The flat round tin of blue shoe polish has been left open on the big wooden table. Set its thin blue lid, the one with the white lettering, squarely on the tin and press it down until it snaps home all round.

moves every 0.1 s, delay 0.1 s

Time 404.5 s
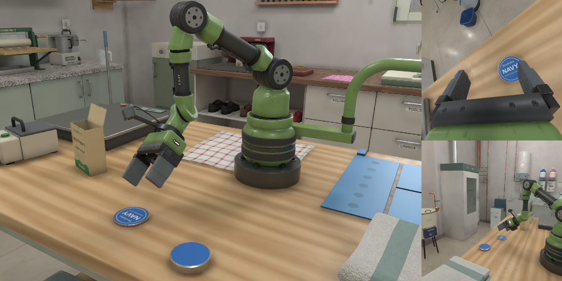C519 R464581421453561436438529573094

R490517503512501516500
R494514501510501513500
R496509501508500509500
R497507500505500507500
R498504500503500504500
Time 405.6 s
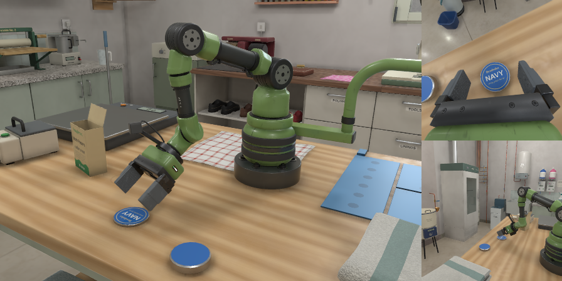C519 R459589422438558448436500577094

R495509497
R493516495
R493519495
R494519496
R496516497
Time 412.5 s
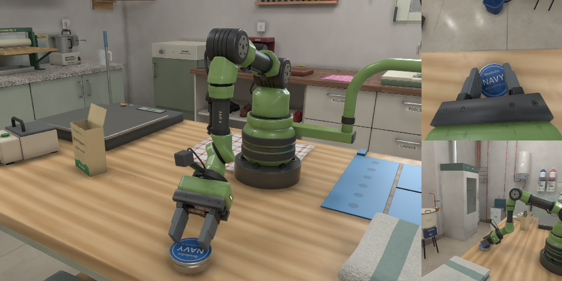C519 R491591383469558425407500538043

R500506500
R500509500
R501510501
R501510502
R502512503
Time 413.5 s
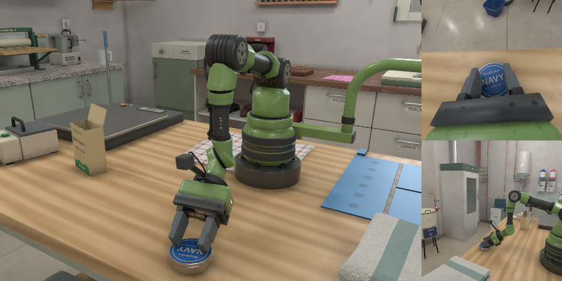C519 R491592383468555423408500538043

R501504500
R501500499
R500497499
R500496499
R500495499500500500540
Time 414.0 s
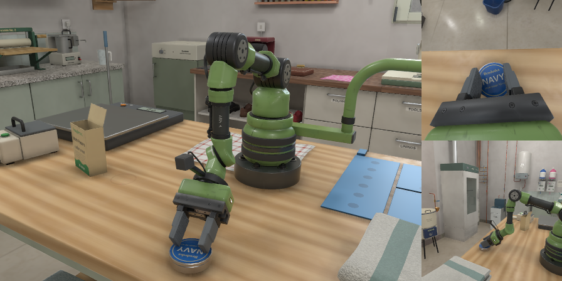C519 R491592383469558424407500538043

R500497500500500500540
R500498500500500500537
hold
R500500500
R500504500
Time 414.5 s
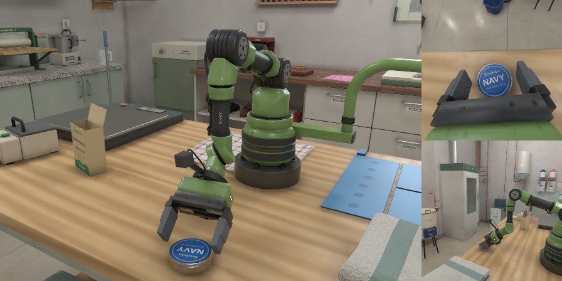C519 R491591383469558424407500538088

R500507499
R500508499
R500506499
R500504500
hold
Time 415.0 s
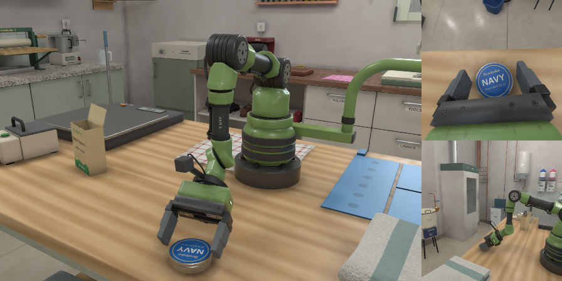C519 R491593383469558424407500538088

hold
R500500500500500500484
hold
hold
hold
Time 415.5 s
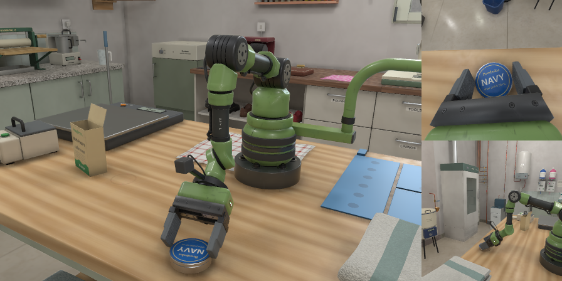C519 R491594383469558424407500538074

hold
R500498500500500500497
R500497500
R500496500
R500496500
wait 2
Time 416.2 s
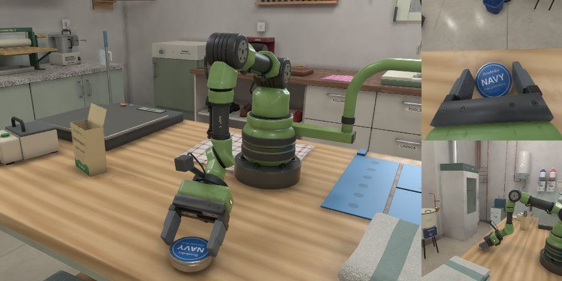C519 R491593383469558424407500538074

hold
R500499500
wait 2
R500502500
R500504500
R500505500
R500504500500500500519
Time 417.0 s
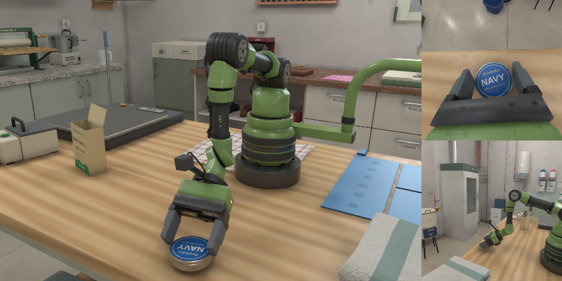C519 R491593383469558424407500538074

hold
hold
hold
R500499500
R500493501
R500485502
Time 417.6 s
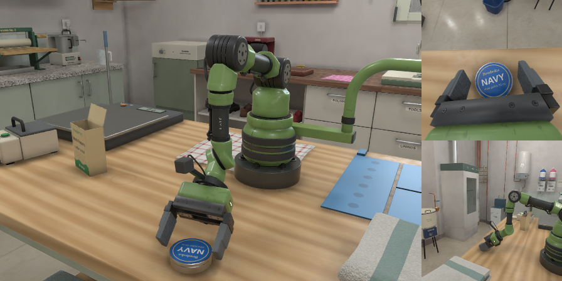C519 R491594383469558424407500538093

R501473505501500500500
R503464508502500499500
R505461513503500499500
R507463516503500498500
R506471516503500499500
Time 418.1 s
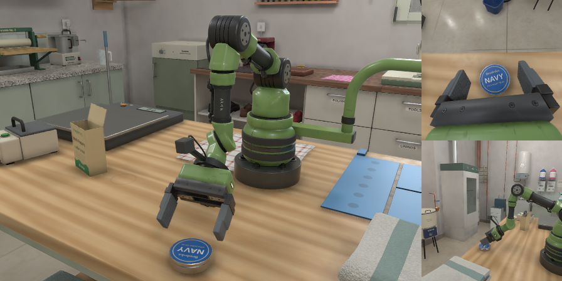C519 R492584385469559425407500538093

R505479513
R503488509502500499500
R502493505
hold
R501499501500500500500
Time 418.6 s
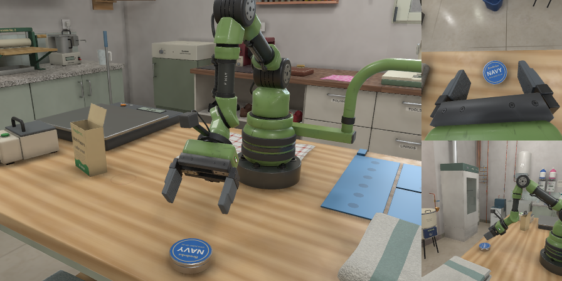C519 R493576390470562427407500538093

R500500500
hold
R500500500
hold
hold
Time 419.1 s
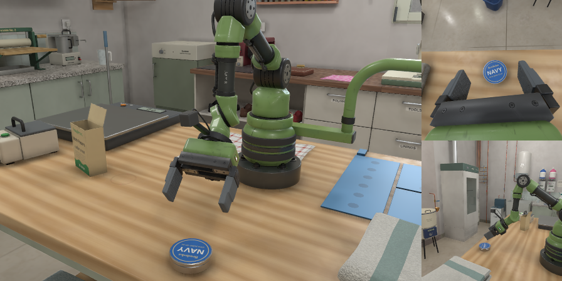C519 R494575390470562427407500538093

hold
hold
hold
hold
hold
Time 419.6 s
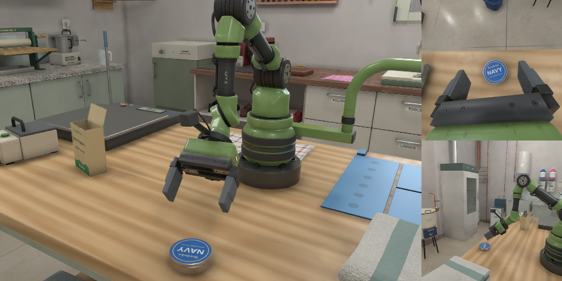C519 R494575390470562427407500538093

done
